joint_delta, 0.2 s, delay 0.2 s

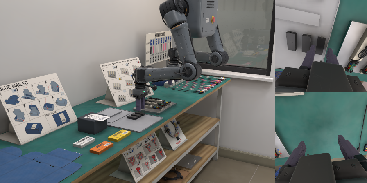R joints -30 -8 14 125 -3 -95 -13, 250 -300 911, 0 0 -100, 0 -100 0, 94. L joints -28 4 2 114 -51 -84 51, 236 213 848, 0 -1 -100, -1 -100 1, 36. Torso joints 587. Base. Camera -739 2018 1476, 47 -85 -25, -87 -49 1

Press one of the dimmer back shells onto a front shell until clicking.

R500500499500500500501500 L504512493493506508505500 B500500500
